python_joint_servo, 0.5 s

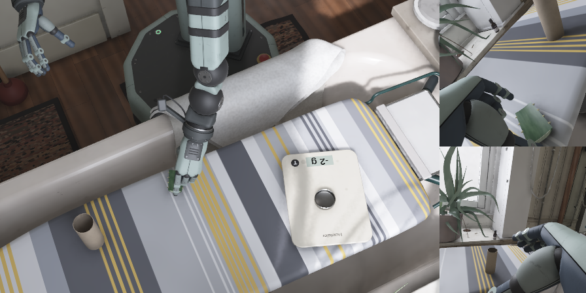R joints 143 52 33 134 0 26 -18, 492 -82 890, 26 73 -64, 93 -3 35, 81, tips 13 -10 103, 18 89 104, 3 90 105, -11 90 102. L joints 126 -4 -9 104 -14 18 23, 577 193 676, 8 -28 -96, -97 -26 0, 48, tips 13 2 105, 13 -81 106, 5 -37 62, -8 -34 55. Torso joints 513. Camera 1091 536 1909, -43 -20 -88, -34 94 -5
right.servo_j([2.497, 0.913, 0.579, 2.330, -0.006, 0.451, -0.322])
right.gripper.move(0.081)
right.move_thumb(0.013, -0.010, 0.103)
right.move_index(0.018, 0.089, 0.104)
right.move_middle(0.003, 0.090, 0.105)
right.move_ring(-0.011, 0.090, 0.102)
left.servo_j([2.207, -0.073, -0.162, 1.814, -0.238, 0.309, 0.402])
left.gripper.move(0.048)
left.move_thumb(0.013, 0.002, 0.105)
left.move_index(0.013, -0.081, 0.106)
left.move_middle(0.005, -0.037, 0.062)
left.move_ring(-0.008, -0.034, 0.055)
torso.move(0.513)

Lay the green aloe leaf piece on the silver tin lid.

left.servo_j([2.185, -0.081, -0.152, 1.812, -0.225, 0.331, 0.413])
